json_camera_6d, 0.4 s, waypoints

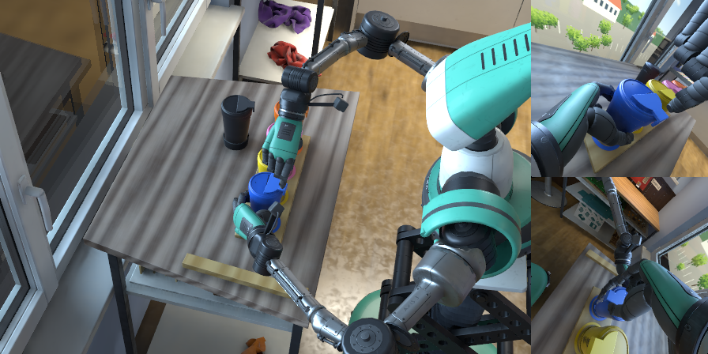R 48 -5 1581, -5 69 72, -30 68 -67, 27, tips 15 18 124, 15 76 125, 6 44 74, -10 41 66, -22 39 60. L -5 64 1664, 41 -28 87, 88 37 -29, 65, tips 15 -5 124, 24 -85 126, 7 -85 125, -10 -40 66, -21 -39 59. Base. Camera 1333, 5 -69 -72
{"right": {"position": [0.048, -0.005, 1.581], "rotation": [0.952, 0.254, -0.174, -0.303, 0.681, -0.667], "gripper": 0.027, "thumb": [0.015, 0.018, 0.124], "index": [0.015, 0.076, 0.125], "middle": [0.006, 0.044, 0.074], "ring": [-0.010, 0.041, 0.066], "little": [-0.022, 0.039, 0.060]}, "left": {"position": [-0.005, 0.064, 1.664], "rotation": [0.245, -0.885, -0.396, 0.880, 0.374, -0.292], "gripper": 0.065, "thumb": [0.015, -0.005, 0.124], "index": [0.024, -0.085, 0.126], "middle": [0.007, -0.085, 0.125], "ring": [-0.010, -0.040, 0.066], "little": [-0.021, -0.039, 0.059]}, "base": [0.000, 0.000, 0.000]}

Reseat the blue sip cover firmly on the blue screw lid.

{"right": {"position": [0.048, -0.005, 1.581], "rotation": [0.952, 0.254, -0.174, -0.303, 0.681, -0.667], "gripper": 0.028, "thumb": [0.015, 0.017, 0.125], "index": [0.015, 0.076, 0.125], "middle": [0.006, 0.044, 0.074], "ring": [-0.010, 0.040, 0.065], "little": [-0.021, 0.039, 0.060]}, "left": {"position": [-0.004, 0.065, 1.664], "rotation": [0.244, -0.885, -0.395, 0.880, 0.374, -0.293], "gripper": 0.047, "thumb": [0.018, -0.053, 0.113], "index": [0.022, -0.066, 0.123], "middle": [0.006, -0.065, 0.120], "ring": [-0.010, -0.040, 0.062], "little": [-0.020, -0.039, 0.056]}, "base": [0.000, 0.000, 0.000]}
